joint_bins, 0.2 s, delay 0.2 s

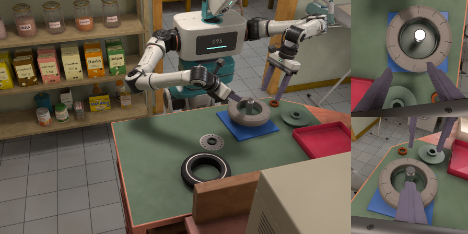R joints 80 37 -60 88 -60 81 -51, 467 -32 158, -17 75 -64, 98 22 0, 0. L joints 114 40 -93 97 -66 87 -19, 466 124 155, 5 -24 -97, -97 -23 0, 73. Torso joints 283. Base. Camera 1494 -623 965, -75 24 -62, 29 96 1

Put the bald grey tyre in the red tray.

128 128 128 128 128 128 128 0 127 118 130 130 126 120 139 145 128 128 128 128
